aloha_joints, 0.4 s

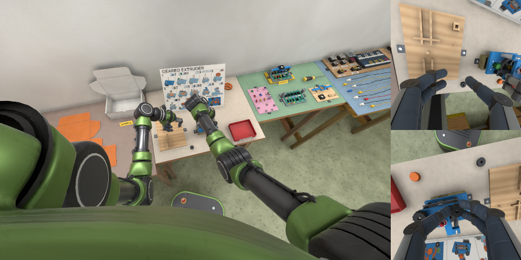R joints -37 31 53 -36 -95 -73, 553 63 118, -2 5 -100, -35 93 5, 14, tips 0 -16 144, 12 14 145, -12 16 146. L joints 18 -1 96 53 -86 99, 494 226 136, 11 -22 -97, 44 -87 24, 33, tips 0 26 146, 12 -24 146, -12 -25 146. Torso joints 829. Base. Head 13 63. Camera 95 15 964, 44 10 -89, 22 -98 0
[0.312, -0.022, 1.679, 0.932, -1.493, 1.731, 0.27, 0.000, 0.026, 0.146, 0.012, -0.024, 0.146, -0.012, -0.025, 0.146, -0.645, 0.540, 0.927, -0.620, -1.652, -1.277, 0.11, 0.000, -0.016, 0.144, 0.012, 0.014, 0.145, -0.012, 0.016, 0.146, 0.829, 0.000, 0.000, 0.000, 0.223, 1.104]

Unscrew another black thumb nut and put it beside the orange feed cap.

[0.312, -0.022, 1.679, 0.932, -1.494, 1.730, 0.27, 0.000, 0.026, 0.146, 0.012, -0.024, 0.146, -0.012, -0.024, 0.146, -0.621, 0.348, 1.228, -0.505, -1.143, -2.216, 0.00, 0.000, -0.002, 0.138, 0.012, 0.003, 0.141, -0.012, 0.003, 0.141, 0.829, 0.000, 0.000, 0.000, 0.223, 1.104]
